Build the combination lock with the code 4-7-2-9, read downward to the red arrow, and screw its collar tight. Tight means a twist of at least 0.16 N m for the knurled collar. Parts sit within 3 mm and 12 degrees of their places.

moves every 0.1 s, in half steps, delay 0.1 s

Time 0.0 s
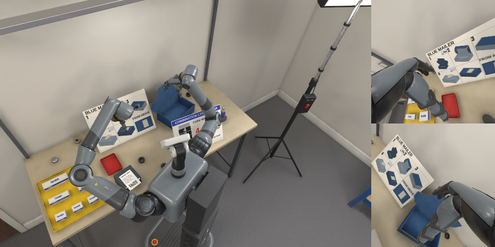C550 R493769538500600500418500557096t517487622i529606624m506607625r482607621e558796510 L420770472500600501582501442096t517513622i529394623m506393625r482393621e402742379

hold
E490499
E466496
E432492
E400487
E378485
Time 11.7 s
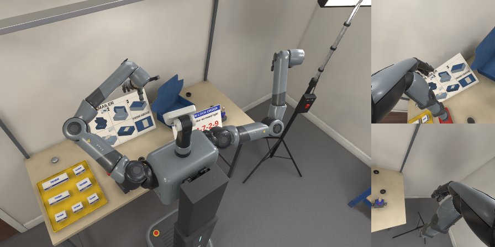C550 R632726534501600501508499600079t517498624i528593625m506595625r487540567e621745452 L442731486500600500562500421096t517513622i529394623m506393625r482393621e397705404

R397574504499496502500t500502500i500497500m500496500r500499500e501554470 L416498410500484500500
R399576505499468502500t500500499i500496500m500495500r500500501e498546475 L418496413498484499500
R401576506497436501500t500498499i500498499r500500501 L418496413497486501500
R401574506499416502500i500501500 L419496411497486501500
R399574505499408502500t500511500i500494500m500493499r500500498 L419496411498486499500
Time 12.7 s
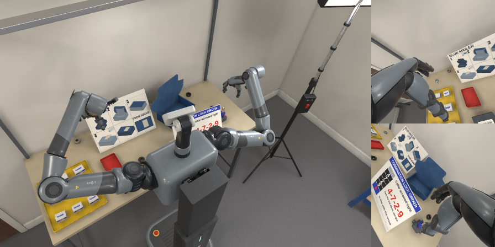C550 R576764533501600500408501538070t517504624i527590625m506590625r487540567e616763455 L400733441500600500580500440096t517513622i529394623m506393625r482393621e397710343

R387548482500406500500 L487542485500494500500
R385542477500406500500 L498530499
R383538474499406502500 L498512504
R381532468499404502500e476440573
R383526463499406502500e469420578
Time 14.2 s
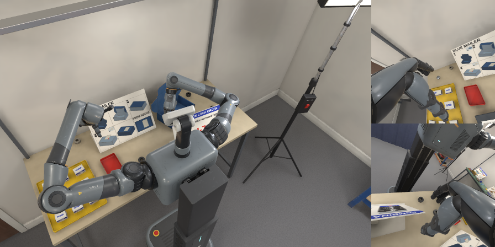C550 R487786503501600500484500401071t517503624i528590625m506590625r487540567e570754505 L399739439500600500582500442096t517513622i529394623m506393625r482393621e399711339

R403550443
R419564435
R442578428
R470590425
R496598426
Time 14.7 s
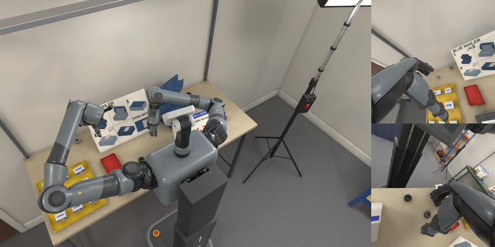C550 R468804484501600500484500401071t517503624i528590625m506590625r487540567e556766504 L398739439500600500582500442096t517513622i529394623m506393625r482393621e399711339

R519600429e527556468
R532602433
R540600435
R543596438
R539586443
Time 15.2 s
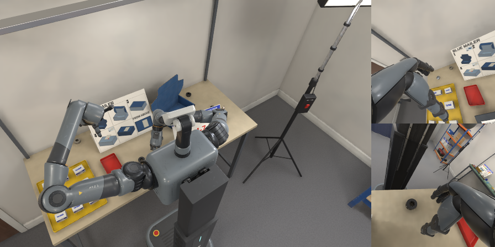C550 R476831466500600500483500402071t517503624i528590625m506590625r487540567e565778496 L399739439500600500582500442096t517513622i529394623m506393625r482393621e399710339

R533574451
R526558461
R518538475
R508518488
hold
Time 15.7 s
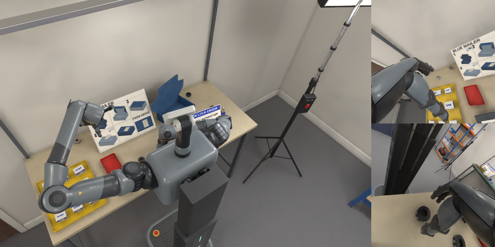C550 R482844458500600500482500402071t517503624i528590625m506590625r487540567e570783491 L399739439500600500582500442096t517513622i529394623m506393625r482393621e399710339

hold
hold
R465496509
R428496518
R398494527
R385494532
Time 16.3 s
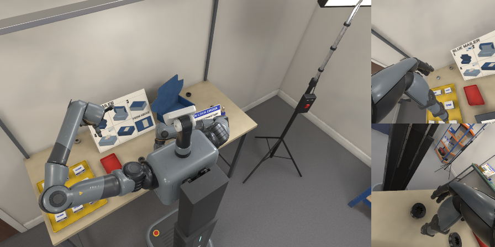C550 R472844460500600500483500402071t517503624i528590625m506590625r487540567e557785493 L399738439500600500582500442096t517513622i529394623m506393625r482393621e399710339

R388494529
R402496524
R426502517
R450508513
R477508507
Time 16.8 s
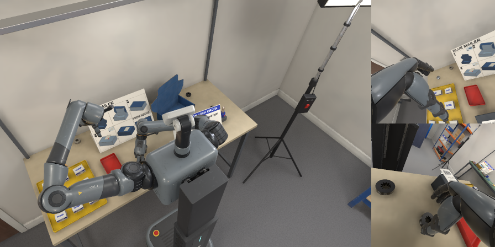C550 R447843466501600499483499401071t517503624i528590625m506590625r487540567e534785492 L398739439500600500582500442096t517513622i529394623m506393625r482393621e399710339

R494504504
hold
hold
R502514501t500502500i500498500m500497500
R504528502t500504500i500496500m500495500
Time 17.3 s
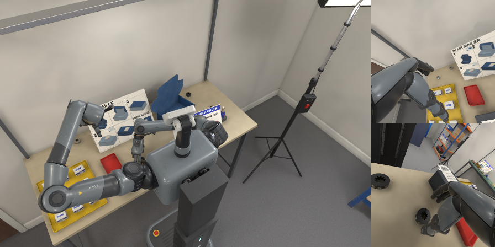C550 R445844467500600500483500402071t517503624i528590625m506590625r487540567e533785492 L399739439500600500582500442096t517513622i529394623m506393625r482393621e399710339

R504536502m500495500
R503536503t500504500i500496500m500495500
R502528501t500503500i500496500m500495500
R500518500t500503500i500496500m500495500
R500508500t500503500i500496500m500495500
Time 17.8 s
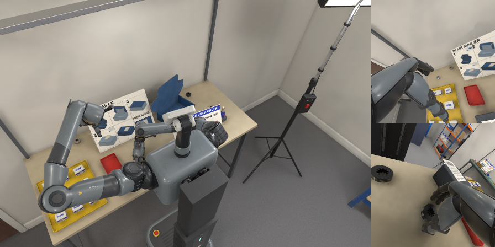C550 R445853467500600500483500402059t517508624i527584625m506583625r487540567e533787490 L399739439500600500582500442096t517513622i529394623m506393625r482393621e399710339

Rt500504500i500495500m500495500
Rt500504500m500495500
Rt500504500i500495500m500495500
Rt500504500i500495500m500495500
Rt500504500i500495500m500495500
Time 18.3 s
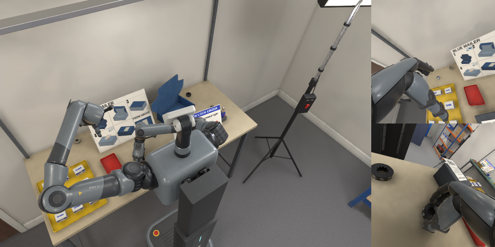C550 R445853467500600500483500402047t517513624i526579625m506575625r487540567e533788489 L399739439500600500582500442096t517513622i529394623m506393625r482393621e399710339

Rt500504500i500495500m500495500
Rt500504500i499494500m500495500
Rt499500500i499494500m500499500
Ri499494500m500501500
Ri499494500
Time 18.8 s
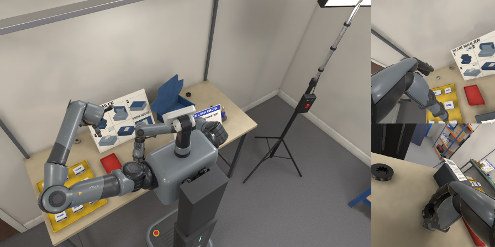C550 R445853467500600500483500402039t517515624i526571625m506571625r487540567e533788489 L399739439500600500582500442096t517513622i529394623m506393625r482393621e399710339

Rt500505499i500498499m500498499
Rt501513498i500495498m500494498r500500498
Rt502520497i499493498m500491498r500500497
Rt502517497i499492498m500492498
Rt502517497i499491498m500492498r500500497
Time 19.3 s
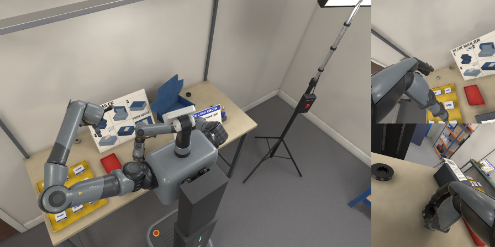C550 R445853467500600500483500402036t517518624i526570625m506570624r487540565e533788490 L399739439500600500582500442096t517513622i529394623m506393625r482393621e399710339

Rr500500497
hold
Rt501516497r500500497
R504496502
R516470509500504500500
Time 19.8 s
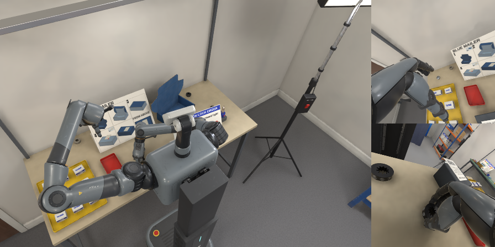C550 R446853467500600500483500402036t517518624i526570625m506570625r487540560e533787490 L399739439500600500582500442096t517513622i529394623m506393625r482393621e399710339

R529440519500510500500r500501497
R542414530500518500500
R552400535500524500500t502518497m500491497
R555394538500528500500t502519497i499490498m500490497r500501499
R557396543498530499500t502519496
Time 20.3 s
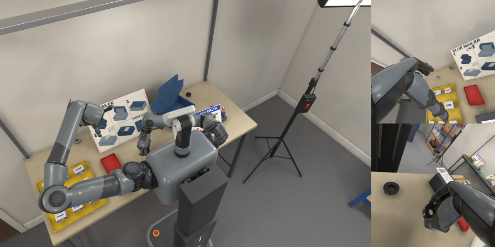C550 R457831475499600501465500406036t517518624i526570625m506570625r487542557e551781496 L399739439500600500582500442096t517513622i529394623m506393625r482393621e399710339

R558406557498528499500r500501499
R562422572499528497500e575452514
R563444590499530497500e571454508
R562466602498530499500e564462498
R560484610498528499500
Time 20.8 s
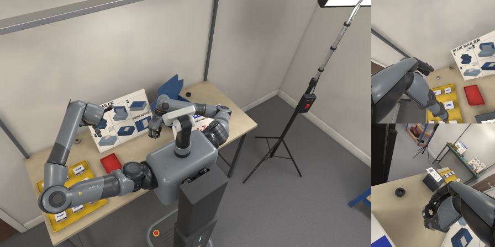C550 R473812496500600500441500419035t517518624i526569625m506570625r486542556e570770499 L399739439500600501582500442096t517513622i529394623m506393625r482393621e399711339

R559496612500528500500
R557500611500528500500
R557500611501530498500
R563500609501530498500
R569500605501528498500
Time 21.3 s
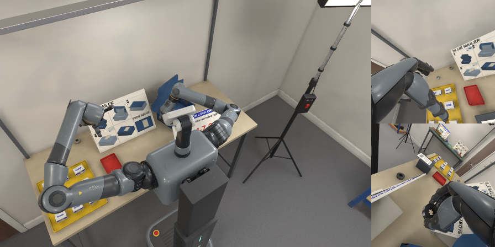C550 R488812526500600500422500438035t517518624i526569625m506570625r486542556e579765497 L399739439500600500582500442096t517513622i529394623m506393625r482393621e399710339

R581498593500528500500
R593498581502528501500e539474487
R607500564503530499500e552470477
R614500549501530498500e558466469
R620500536500528500500e560460463
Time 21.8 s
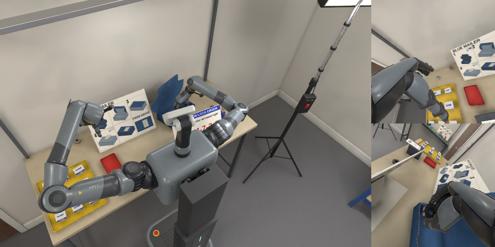C550 R514812547500600500408500461035t517518624i526569625m506570625r486542556e591758492 L399739439500600500582500442096t517513622i529394623m506393625r482393621e399710339

R622498531500528500500
R621500528501528498500
R621500528501528498500
R620500530500528500500
R620498530500528500500
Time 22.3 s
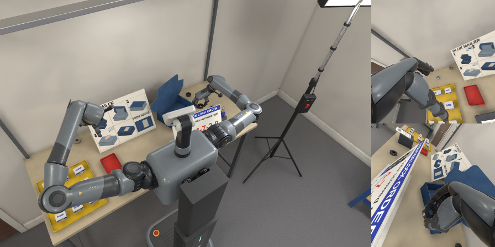C550 R546812556499600500401500487035t517518624i526569625m506570625r486542556e604748482 L399739439500600500582500442096t517513622i529394623m506393625r482393621e399710339

R623500529498530499500e521474477
R621500528498528499500 Le499500502
R610500528501526498500
R595502523501522498500
R574512516498516499500
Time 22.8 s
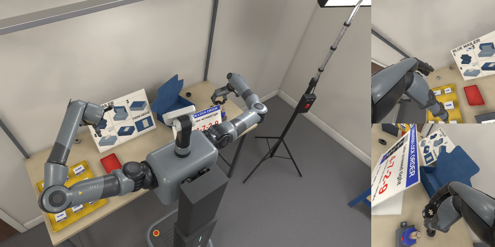C550 R577812563500600500401500512035t517518624i526569625m506570625r486542556e607745479 L399739439500600500582500442096t517513622i529394623m506393625r482393621e399710339

R550512511500510500500
R524510506
hold
hold
hold
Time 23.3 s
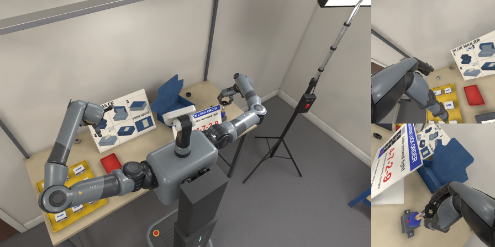C550 R583814565499600500401499516035t517518624i526569625m506570625r486542556e607747479 L399739439500600500582500442096t517513622i529394623m506393625r482393621e399710339

R499514497
R498528495501498498500
R498530495
R499524497
R498518499
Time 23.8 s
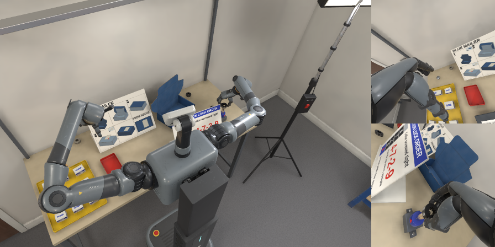C550 R583820564500600500401500515035t517518624i526569625m506570625r486542556e606750479 L399739439500600500582500442096t517513622i529394623m506393625r482393621e399710339

R498512499
R501510498
R501508498
R500506500
hold
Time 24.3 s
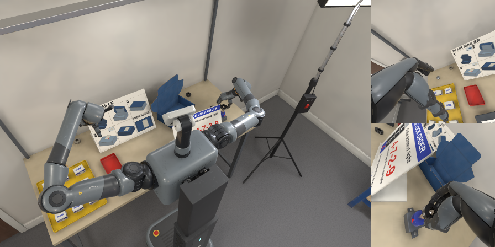C550 R583822564500600500401500515035t517518624i526569625m506570625r486542556e606751479 L399739439500600500582500442096t517513622i529394623m506393625r482393621e399710339

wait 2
Rt500519497
R500502500
R500514500
R502530501
R502538501
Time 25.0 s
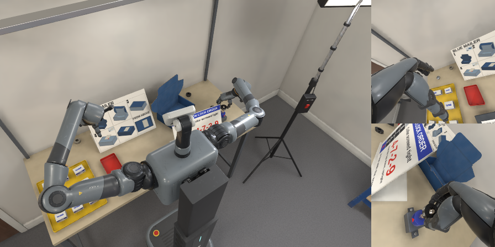C550 R583824564500600500401500515035t516518624i526569625m506570625r486542556e605754479 L399739439500600500582500442096t517513622i529394623m506393625r482393621e399710339

R502538501
R500538500
R499536502500500500500
R502526501
R502516501
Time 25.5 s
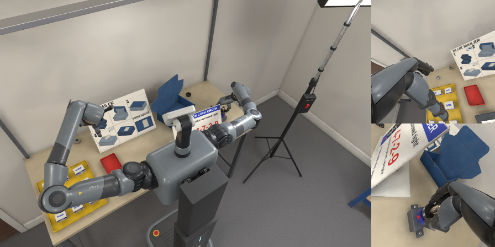C550 R583834564500600500401500515035t516518624i526569625m506570625r486542556e602759481 L399739439500600500582500442096t517513622i529394623m506393625r482393621e399710339

Rt502519496m500490496
hold
hold
Rt501514498i500493499m500492498
Rt500505500i500498500m500497500
Rt500499500i500501500m500501500
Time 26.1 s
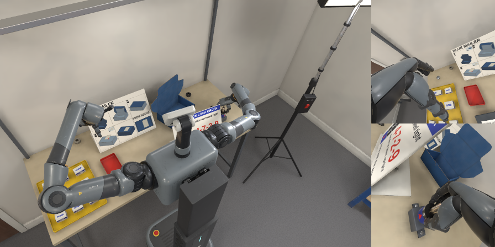C550 R583835564500600500401500515037t517517624i526570625m506570625r486542556e602760481 L399739439500600500582500442096t517513622i529394623m506393625r482393621e399710339

Rt500499500i500501500m500501500
Rt500498500i500502500m500502500
Rt500498500i500502500m500502500
R500502500t500495500i501507500m500507500r500499502
Rt500491500i501513500m500512500r500499505
Rt500488500i502516500m500516500r500500506
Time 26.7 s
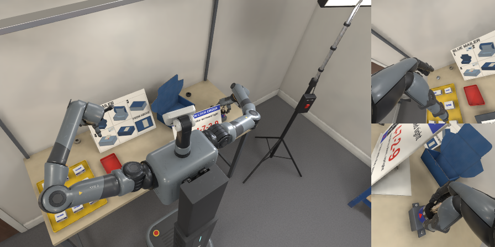C550 R583836564500600500401500515050t517511624i526578625m506578625r487542558e602760481 L399739439500600500582500442096t517513622i529394623m506393625r482393621e399710339

Ri501512500m500512500r500499505
Rt500496500m500507500r500499505
Rr500499504
R500494500
R500464500r500500502
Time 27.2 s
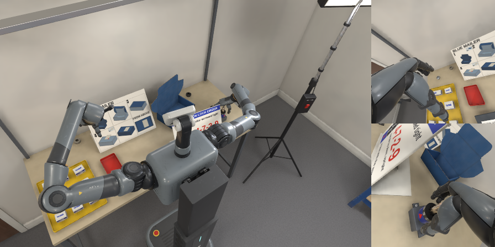C550 R583835564500600500401500515070t516503624i527590625m506590625r487541566e602760481 L399739439500600500582500442096t517513622i529394623m506393625r482393621e399710339

R498430499e520454494
R493400501e522436490
R483386503e517432492
R461388509e507440499
R438398516e496452509 Le499502502
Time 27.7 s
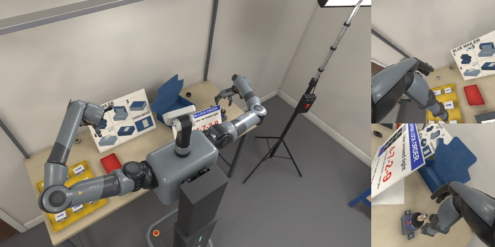C550 R579810565500600501401500515070t516503624i527590625m506590625r487540567e607745479 L399738439500600500582500442096t517513622i529394623m506393625r482393621e399709339

R423404520e490460517
R420406523
R418406522
R418408520
R420408517
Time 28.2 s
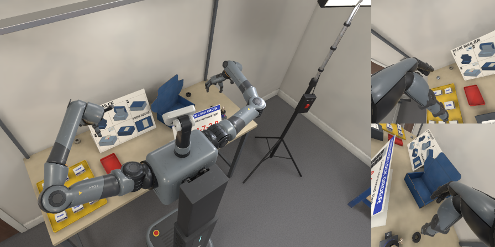C550 R557785571501600500401501515070t516503624i527590625m506590625r487541567e602737485 L399739439500600500582500442096t517513622i529394623m506393625r482393621e399710339

R417412509499496502500
R413428483499480502500
R412450452500464500500
R426484421500458500500e505488494
R442512399502456501500e525482474
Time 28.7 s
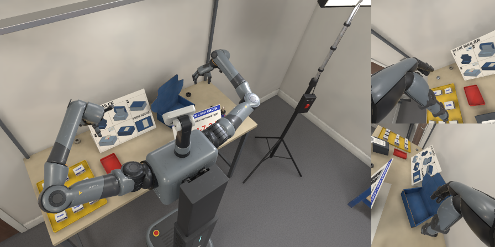C550 R535769562501600500400501493070t516503624i527590625m506590625r487541567e598736489 L398739439500600500582500442096t517513622i529394623m506393625r482393621e399711339

R454530387499456502500e530482467
R459536385499456502500e527484468
R460540388497456501500e520488474
R458542389497456501500
R456540388498456499500
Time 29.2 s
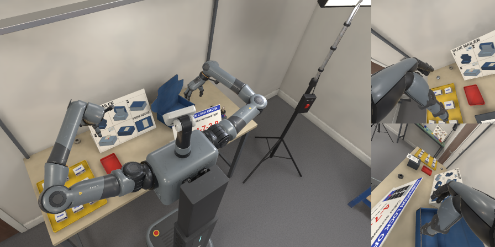C550 R524778532500600501411501454070t516503624i527590625m506590625r487541567e604733482 L399739439500600500582500442096t517513622i529394623m506393625r482393621e399710339

R458540385498456499500
R459540385499456502500e503512497
R460540388499458502500
R458546393497464501500
R454554398497474501500 L500500500
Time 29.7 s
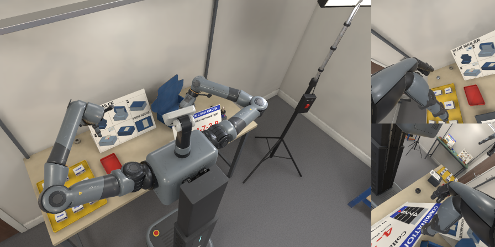C550 R513789502500600500435501424070t516503624i527590625m506590625r487541567e604737482 L399738439500600500582500442096t517513622i529394623m506393625r482393621e399711339

R450566407499486502500
R449574414
R447580422
R445586427
R443588431
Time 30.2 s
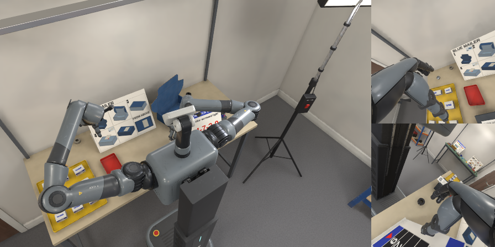C550 R500809479501600500440500420070t516503624i527590625m506590625r487541567e599753487 L399739439500600500582500442096t517513622i529394623m506393625r482393621e399710339

R444590435
R445592436
R445592436
R452586441
R460580452
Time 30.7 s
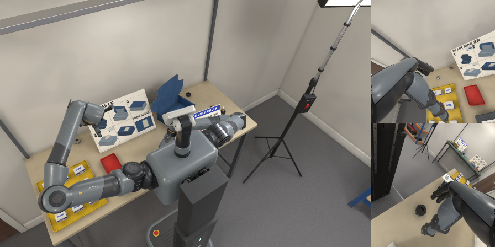C550 R486833462500600500440500420070t516503624i527590625m506590625r487541567e586776487 L399739439500600500582500442096t517513622i529394623m506393625r482393621e399710339

R476568470
R489554484500500500500
R498532495
hold
hold
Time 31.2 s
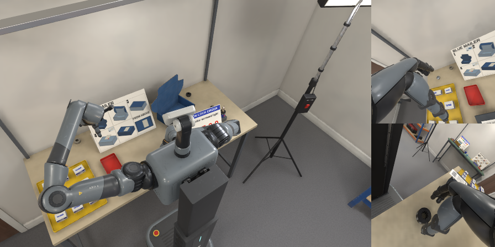C550 R482844457500600500440500420070t516503624i527590625m506590625r487541567e582784484 L399739439500600500582500442096t517513622i529394623m506393625r482393621e399710339

hold
R500514500i500499500m500497500
R500528500t500503500i500497500m500495500
R500536500
R500534500i500497500m500495500
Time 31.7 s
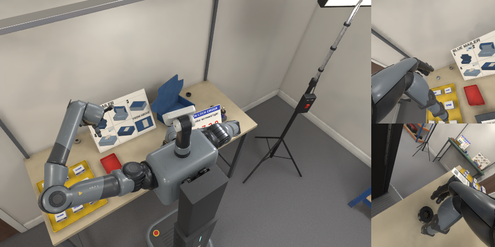C550 R482849457500600500440500420065t517505624i527588625m506586625r487541567e581785483 L399739439500600500582500442096t517513622i529394623m506393625r482393621e399710339

R500528500t500502500i500497500m500495500
R501518498t500502500m500495500
Rt500502500i500497500m500495500
R500502500t500502500i500497500m500495500
Rt500503500i500497500m500495500
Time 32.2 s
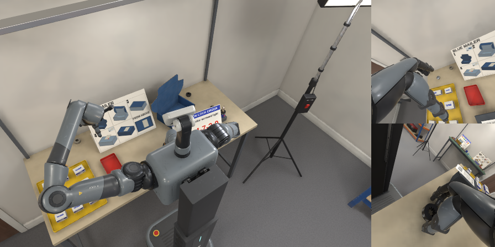C550 R482853457500600500440500420057t517508624i527584625m506579625r487541567e581786482 L399739439500600500582500442096t517513622i529394623m506393625r482393621e399710339

Ri500496500m500495500
Rt500503500i500496500m500495500
Rt500503500i500495500m500495500
Rt500503500i500495500m500494500
Rt500504500i499494500m500494500
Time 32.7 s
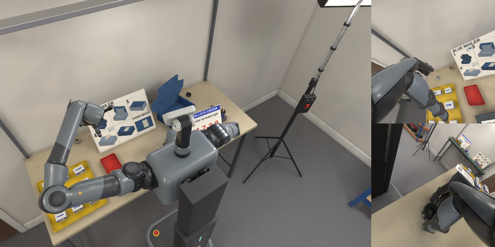C550 R482853457500600500440500420046t517512624i526578625m506571625r487541567e581786482 L399739439500600500582500442096t517513622i529394623m506393625r482393621e399710339

Rt500504500i499494500m500494500
Rt500505500i499493500m500494500
Rt500500499i499493499m500500499
Ri499493499
Ri499494499
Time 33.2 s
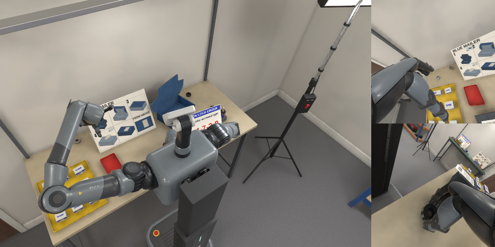C550 R482853457500600500440500420040t517512623i525569625m506568625r487541567e581786482 L399739439500600500582500442096t517513622i529394623m506393625r482393621e399710339

Rt500507500i500499500m500497500
Rt501515499i500497499m500493499r500500497
hold
Rt501511499m500495498r500500497
Rt501512499i500494499m500494498r500500497
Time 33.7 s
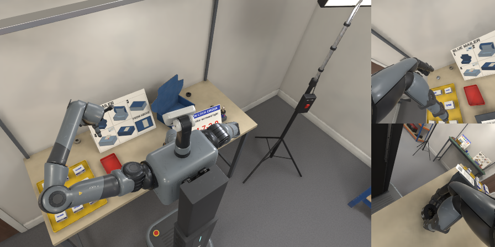C550 R482853457500600500440500420037t517514624i525568625m506567625r487541564e581786482 L399739439500600500582500442096t517513622i529394623m506393625r482393621e399710339

Rt501514498m500493497r500500497
R502496501r500500497
R506470507r500500497
R512438516
R523416532i499493498r500501497
R535406544t501516498m500492497
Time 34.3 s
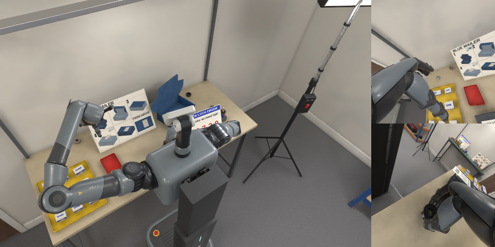C550 R484844459500600500440500420036t517515624i525568625m506567625r487541559e585780485 L399739439500600500582500442096t517513622i529394623m506393625r482393621e399710339

R540400553t501518498i499492498m500491497
R543400556t501520497i499491498m500490497r500501499
R544402557498502499500
R547406556r500501499
R555410558501502498500t502519497m500490496
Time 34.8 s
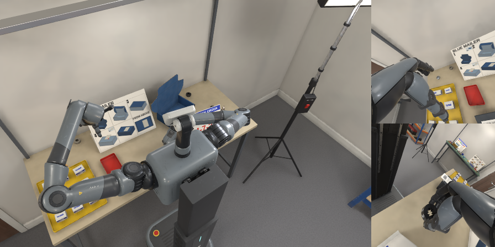C550 R495818474499600500439500421036t516515624i525568625m506567625r487542557e596757488 L399739439500600500582500442096t517513622i529394623m506393625r482393621e399710339

R562416556501504498500e544398476
R560432547498504499500
R553448537
R551456534498502499500
R546462529e517446468
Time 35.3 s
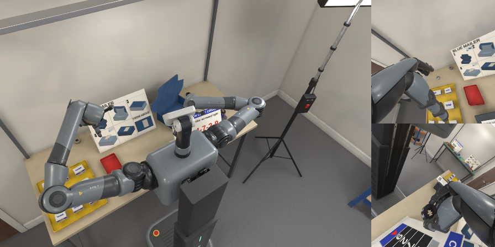C550 R510800487499600500437500422036t517515624i525568625m506566625r486543556e605730480 L399738439500600500582500442096t517513622i529394623m506393625r482393621e399711339

R546468525e528518467
R550472525500502500500e531552466
R554474526
R569470533501504498500
R588464539499504497500
